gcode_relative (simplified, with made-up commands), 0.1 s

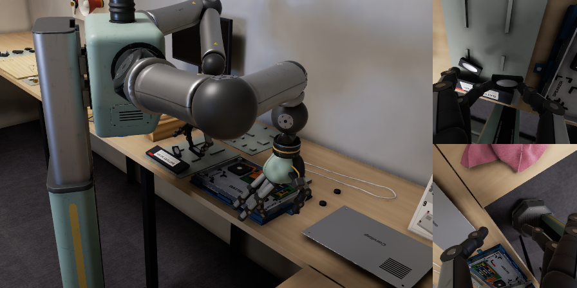R 354 -380 960, 0 -1 -100, -100 0 0, 59, tips 0 -39 145, 23 102 129, 0 38 146, -23 103 129. L 298 209 860, -11 19 -98, 49 -84 -22, 40, tips 0 31 144, 23 -82 143, 0 -27 146, -23 -91 138. Base. Camera -43 -1177 1532, 26 87 -42, 96 -28 2

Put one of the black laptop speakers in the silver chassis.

T1 G91 G1 X0.0 Y0.0 Z0.0 A0.0 B0.0 C0.0 S60.6
T2 G91 G1 X8.8 Y-19.8 Z0.8 A-0.4 B-0.6 C5.0 S25.3
